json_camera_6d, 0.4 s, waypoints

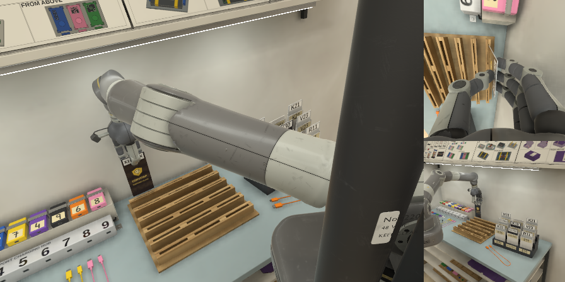R -278 63 947, 3 77 63, -52 -53 67, 0, tips 0 -11 175, 30 9 177, 0 9 177, -30 8 178. Camera 735, -11 -84 -53
{"arm": {"position": [-0.278, 0.063, 0.947], "rotation": [-0.852, 0.353, -0.387, -0.523, -0.526, 0.670], "gripper": 0.000, "thumb": [0.000, -0.011, 0.175], "index": [0.030, 0.009, 0.177], "middle": [0.000, 0.009, 0.177], "ring": [-0.030, 0.008, 0.178]}}

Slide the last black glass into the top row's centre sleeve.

{"arm": {"position": [-0.215, 0.043, 0.922], "rotation": [-0.847, 0.350, -0.400, -0.531, -0.569, 0.628], "gripper": 0.000, "thumb": [0.000, 0.009, 0.164], "index": [0.030, -0.003, 0.172], "middle": [0.000, -0.001, 0.173], "ring": [-0.030, -0.003, 0.172]}}
